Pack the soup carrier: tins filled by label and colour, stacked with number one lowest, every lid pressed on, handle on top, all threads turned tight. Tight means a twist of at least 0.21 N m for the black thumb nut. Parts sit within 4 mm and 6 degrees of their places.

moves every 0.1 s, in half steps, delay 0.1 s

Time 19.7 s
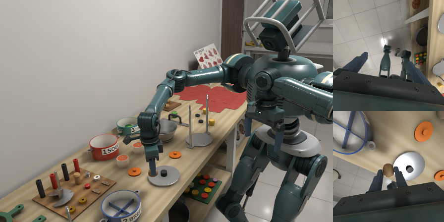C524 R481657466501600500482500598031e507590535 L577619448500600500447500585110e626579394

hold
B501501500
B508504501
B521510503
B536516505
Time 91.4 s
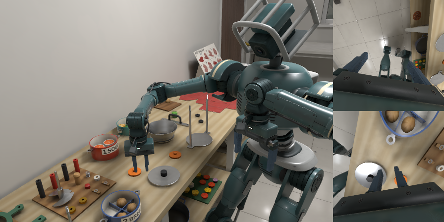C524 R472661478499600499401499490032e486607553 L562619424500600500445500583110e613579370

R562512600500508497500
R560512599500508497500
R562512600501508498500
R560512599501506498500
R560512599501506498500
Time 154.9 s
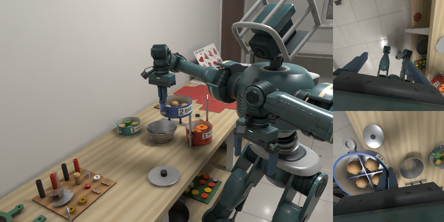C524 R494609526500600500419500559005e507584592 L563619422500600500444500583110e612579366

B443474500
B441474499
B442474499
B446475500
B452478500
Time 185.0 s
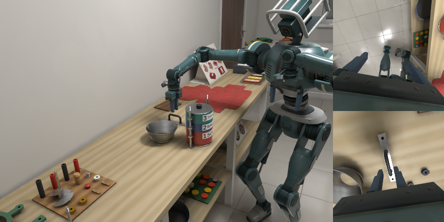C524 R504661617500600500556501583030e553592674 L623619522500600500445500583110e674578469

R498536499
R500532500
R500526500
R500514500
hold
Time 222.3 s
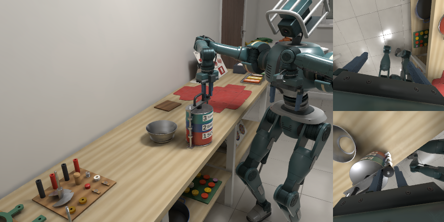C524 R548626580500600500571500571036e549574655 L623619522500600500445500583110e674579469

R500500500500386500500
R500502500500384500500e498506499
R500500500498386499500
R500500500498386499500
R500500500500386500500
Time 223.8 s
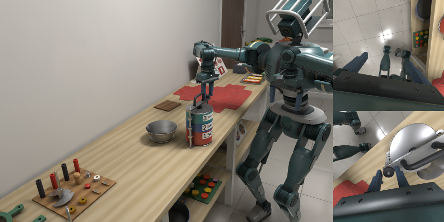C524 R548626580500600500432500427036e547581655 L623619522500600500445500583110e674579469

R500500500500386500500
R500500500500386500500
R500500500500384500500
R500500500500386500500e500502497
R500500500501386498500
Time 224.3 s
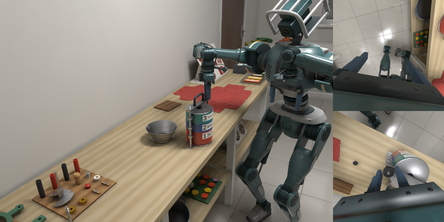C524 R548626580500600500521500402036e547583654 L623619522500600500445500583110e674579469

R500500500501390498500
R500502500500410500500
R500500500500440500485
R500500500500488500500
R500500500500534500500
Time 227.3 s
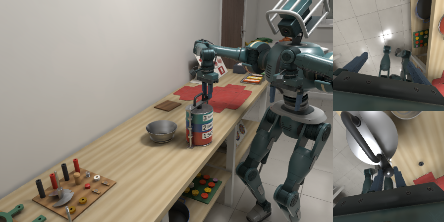C524 R548626580500600500441500581028e548578655 L623619522500600500445500583110e674579469

R500500500500520500500
R500500500500530500504
R500500500500542500500
R500500500500552500500
R500500500500494500500
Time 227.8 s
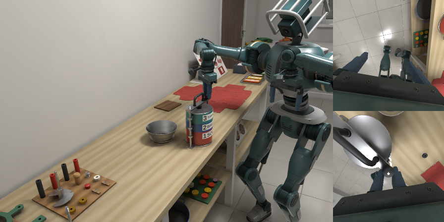C524 R548626580500600500466500594028e548577655 L623619522500600500445500583110e674579469

hold
hold
hold
hold
R500500500500498500511
hold
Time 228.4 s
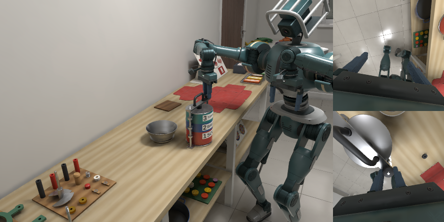C524 R548626580500600500459500591033e548577655 L623619522500600500445500583110e674579469

hold
hold
R500498500
R500476500
R500450503500500500507
R497450525500494500500
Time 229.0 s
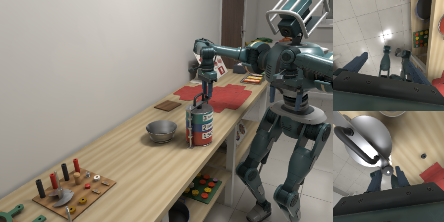C524 R548621580500600500459500591042e548576655 L623619522500600500445500583110e674579469

R493468551500488500500
R489512575500482500500
R487554588500478500500
R486578593500478500500
R488582590500478500500
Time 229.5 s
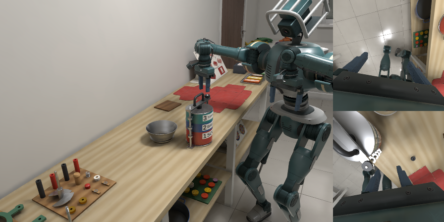C524 R545624597500600500446500584045e552580669 L623619522500600500445500583110e674579469

R489584588500476500500
R489586585500472500500
R488590582500472500500
R488590580500472500500
R489592578500472500500
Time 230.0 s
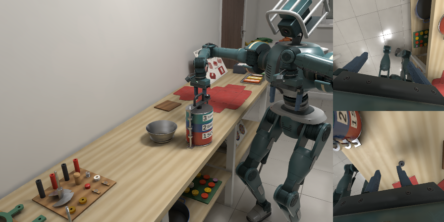C524 R542648620500600500428500569045e564591690 L623619522500600500445500583110e674579469

R490590574499474502500
R492574560499478502500
R494554543500484500500
R496528519500492500500
R498510506
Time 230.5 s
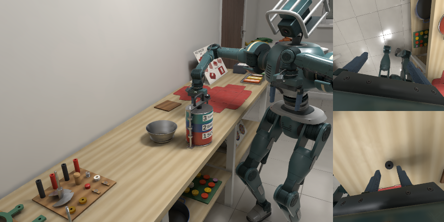C524 R540668636500600499415501553045e574594700 L623619522500600500445500583110e674579469

hold
R500500500502500501500
hold
hold
R501516498
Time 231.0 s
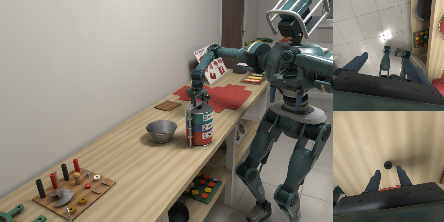C524 R539668636499600500415500553045e575594700 L623619522500600500445500583110e674579469

R501534498
R500540500498498499500
R499536502
R500532500
R498526499502500501500
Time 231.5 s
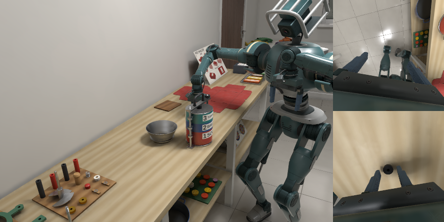C524 R539677636500600499415501552045e572595698 L623619522500600500445500583110e674579469

R498514499
hold
R502500501
R502500501500500500476
hold
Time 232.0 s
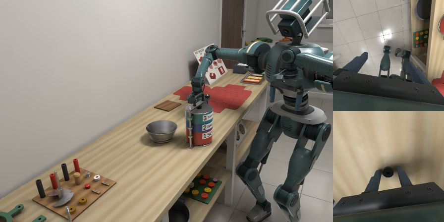C524 R539679636499600500415500552044e572595698 L623619522500600500445500583110e674579469

hold
hold
hold
hold
R500500500500500500492
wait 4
R500472500
R498444496500498500500
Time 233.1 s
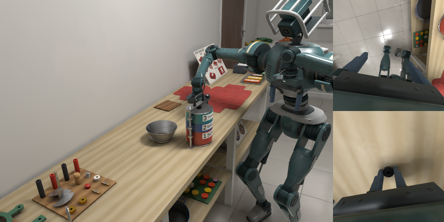C524 R539679636500600500415500552028e572595698 L623619522500600500445500583110e674579469

R490422476498486499500
R480412449498470499500
R471418423500458500500e449484451 Le500500500
R466428410500450500500e436476431
R464432406500446500500
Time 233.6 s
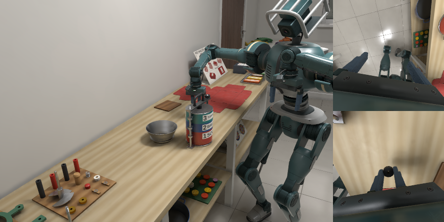C524 R536660626500600499406500535027e568593694 L623619522500600500445500583110e674579469

R465434404500446500500
R465434404500446500500
R465434404500446500500
R465432404499444502500
R466434405499444502500
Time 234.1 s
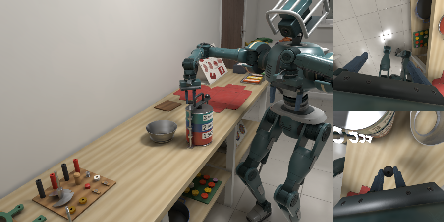C524 R526641600501600500401501484027e552586671 L623619522500600500445500583110e674579469

R470434400499442502500
R476436399500444500500
R479436397499450502500
R486440395499462502500e502464386
R495444393500480503500
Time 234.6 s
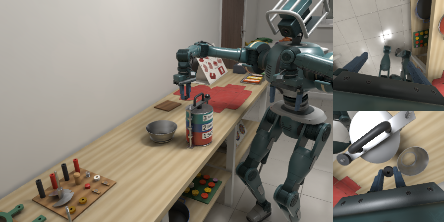C524 R519623574501600499422500438027e546579644 L623619522500600500445500583110e674579469

R502448396
R508460415
R508472440
R505486469
hold
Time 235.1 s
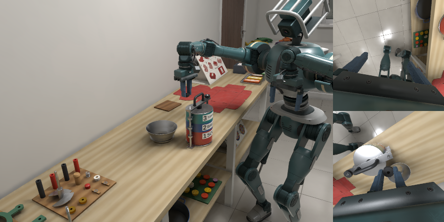C524 R520611549500600500427500431027e551572616 L623619522500600500445500583110e674579469

hold
hold
R510510490
R519520479
R517534480
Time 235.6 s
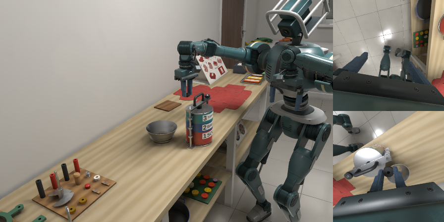C524 R521611548500600499427499431027e551572615 L623619522500600500445500583110e674579469

R507542490500498500500
R501536498498484499500
R500524500498470499500
R500512500500456500500
R500508500502448501500
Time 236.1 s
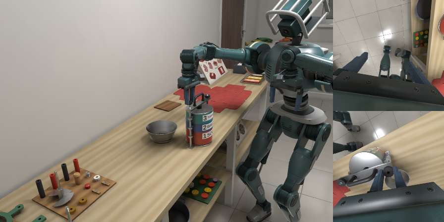C524 R523620545500600499435499424027e550576615 L623619522500600500445500583110e674579469

R500508500500442500500
R500506500500440500500
R500508500500442500500
R500506500500448500500
R500500500500468500500
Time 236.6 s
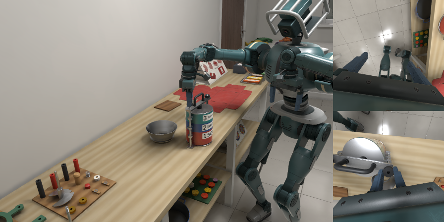C524 R523622545500600499487499401027e550578615 L623619522500600500445500583110e674579469

R500500500500488500500
R500500500
hold
R500500500
R500506500
R500512500
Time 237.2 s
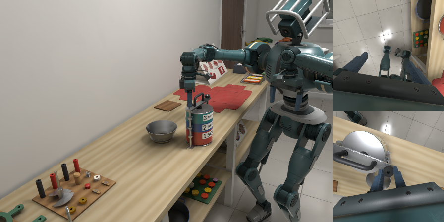C524 R523622545500600499497499400027e550578615 L623619522500600500445500583110e674579469

R500512500
R500508500500504500500
R501504498500522500500
R501504498500548500500
R501504498500580500500
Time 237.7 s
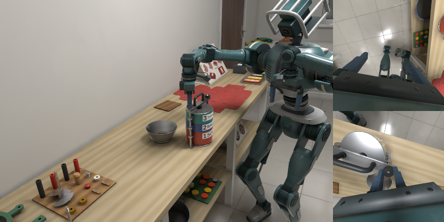C524 R523624545500600500486499401027e550579615 L623619522500600500445500583110e674579469

R501504498500604500500
R501504498500614500500
R501504498500620500500e502492501
R501504498500620500500
R501504498500618500500
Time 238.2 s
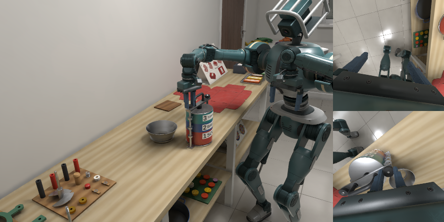C524 R523624545500600500410500457027e550578615 L623619522500600500445500583110e674579469

R501504498500620500500
R501504498500620500500
R501504498500618500500
R501504498500620500500
R501504498500620500500e502488497
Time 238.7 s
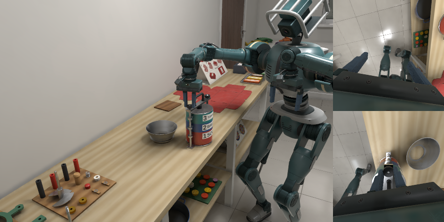C524 R523624545500600500414500551027e550577615 L623619522500600500445500583110e674579469

R501504498500620500500
R501504498500618500500
R501504498500618500500
R501504498500620500500
R501504498500620500500
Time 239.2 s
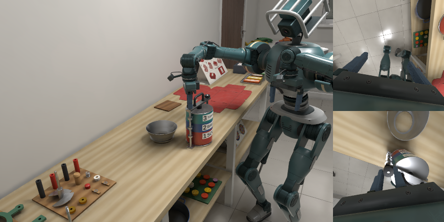C524 R523624545500600499505500600027e551574615 L623619522500600500445500583110e674579469

R501504498500618500500
R501504498500620500500
R501504498500620500500
R501504498500612500500
R501504498500572500500
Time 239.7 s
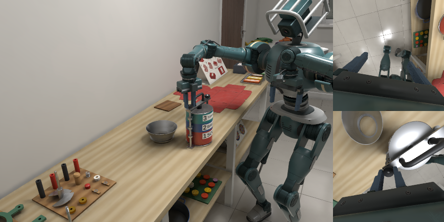C524 R523624545500600499591500541027e551573615 L623619522500600500445500583110e674579469

hold
hold
hold
R500500500
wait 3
R501502498501452498510
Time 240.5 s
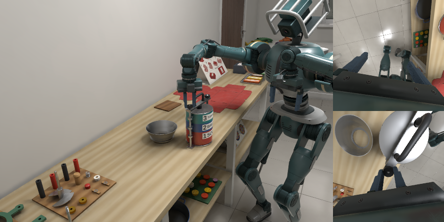C524 R523624545500600499599500510027e551572615 L623619522500600500445500583110e674579469

R501504498501404498500
R501504498500384500500
R500500500500384500500
R500498500500384500500
R500500500500384500500
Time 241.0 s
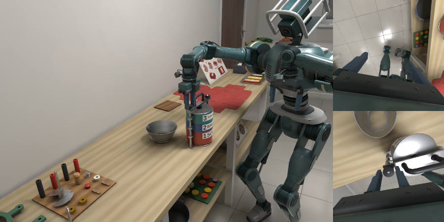C524 R523625545500600500555500583037e551574615 L623619522500600500445500583110e674579469

R500500500500382500500
R500500500500382500500
R500500500500384500500
R499500502500384500500
R500500500501382498500
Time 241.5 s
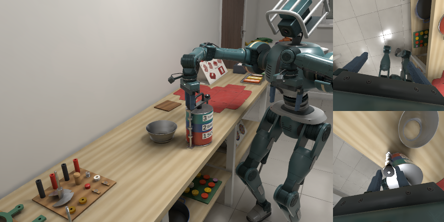C524 R523625545500600500452500588037e550576615 L623619522500600500445500583110e674579469

R500500500501384498500
R500500500498384499500
R500500500498384499500
R500500500500382500500
R500500500500382500500
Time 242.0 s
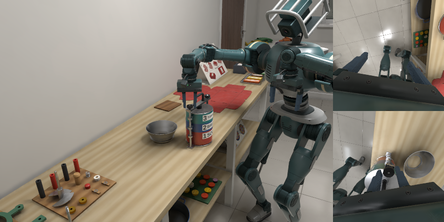C524 R523625545500600500400500499037e550578615 L623619522500600500445500583110e674579469

R500500500501382498500
R500502500501382498500
R501500498500384500500
R500500500500388500500e500496500
R499500502500408500500
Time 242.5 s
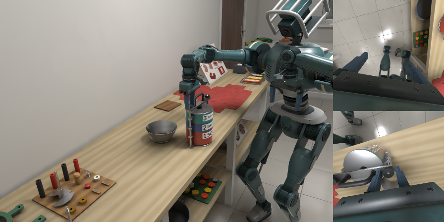C524 R523625545500600500463500407037e550579615 L623619522500600500445500583110e674579469

R498500499500438500487
R500500500500486500500
R500500500500536500500
R501500498500578500500
R501500498500604500500
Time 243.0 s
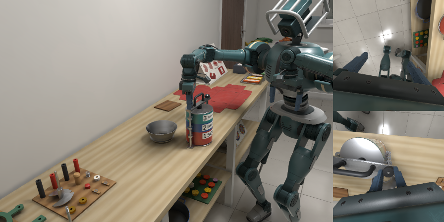C524 R523625545500600501469500405029e550579615 L623619522500600500445500583110e674579469

R501500498499616502500
R501500498499618502500
R501500498499618502500
R501500498499618502500
R501500498499618502500
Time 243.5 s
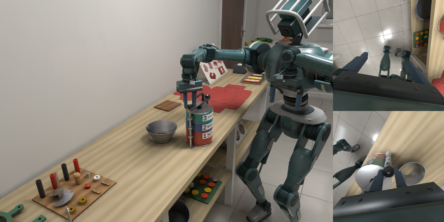C524 R523625545500600500402500481029e550578615 L623619522500600500445500583110e674579469

R501500498499618502500
R501500498499618502500e502488501
R501500498500618500500
R501500498500616500500
R501500498502618501500
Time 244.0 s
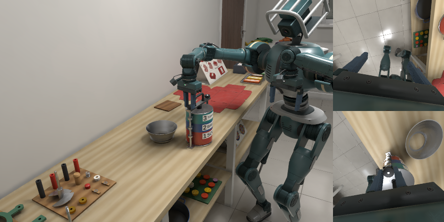C524 R523625545500600500438500578029e550577615 L623619522500600500445500583110e674579469

R501500498502618501500
R501500498502618501500
R501500498499618502500
R501500498499618502500
R501500498500618500500
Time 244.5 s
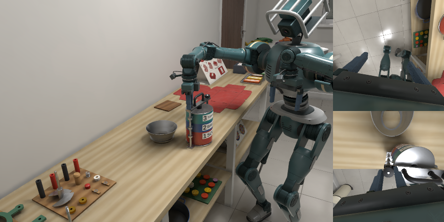C524 R523625545500600500550500587029e551575615 L623619522500600500445500583110e674579469

R501500498500620500500
R501500498500618500500e504486498
R501500498500608500500
R501500498500570500500
hold
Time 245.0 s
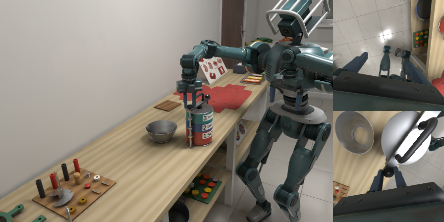C524 R523625545500600500599500512029e551573615 L623619522500600500445500583110e674579469

R501500498500504500500
hold
R501500498500492500510
R501500498500450500507
R501500498500406500500
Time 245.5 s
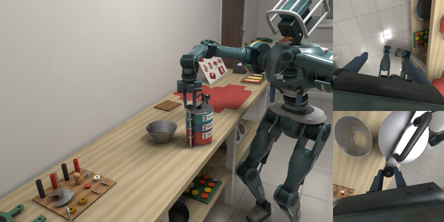C524 R523625545500600500598500521036e551573615 L623619522500600500445500583110e674579469

R500500500500386500500
R499500502500382500500
R499500502500382500500
R499500502500382500500
R500500500500382500500
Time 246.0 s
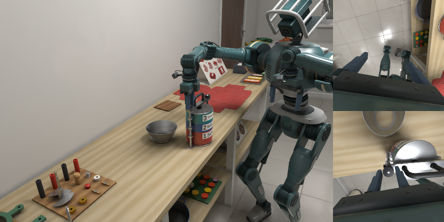C524 R523625545500600500538500593036e551575615 L623619522500600500445500583110e674579469

R500500500500382500500
R500498500500382500500
R500500500501384498500
R500500500501384498500
R500500500500382500500
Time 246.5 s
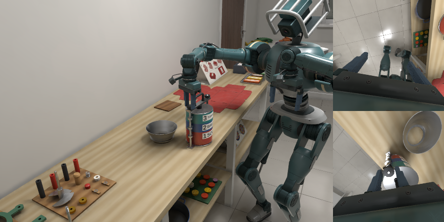C524 R523625545500600500436500577036e550577615 L623619522500600500445500583110e674579469

R500500500500382500500
R500500500500380500500
R498500499501382498500
R500500500501384498500
R500500500500382497500
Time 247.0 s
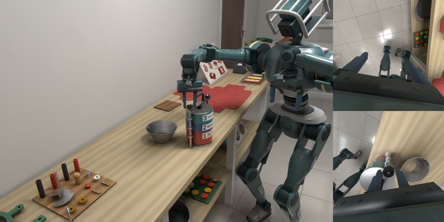C524 R523625545500600501402500478036e550578615 L623619522500600500445500583110e674579469

R500500500498382499500
R500500500500382500500
R500500500500386500500
R500500500500406500500
R500500500500436500488e500496500
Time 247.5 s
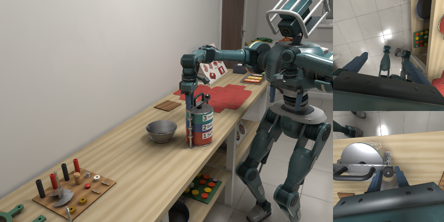C524 R523625545500600500471500404036e550580615 L623619522500600500445500583110e674579469

R500500500500488500500
R500500500500538500500
R501500498500578500500
R501500498500604500500
R501500498500616500500
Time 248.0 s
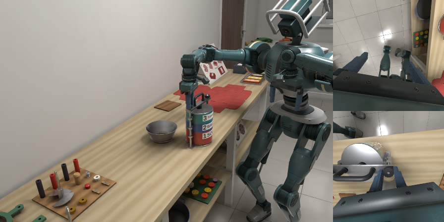C524 R523625545500600500452500413029e550579615 L623619522500600500445500583110e674579469

R500500500500618500500
R500500500499618502500
R500500500499620502500
R500500500500620500500e503488500
R501500498500618500500
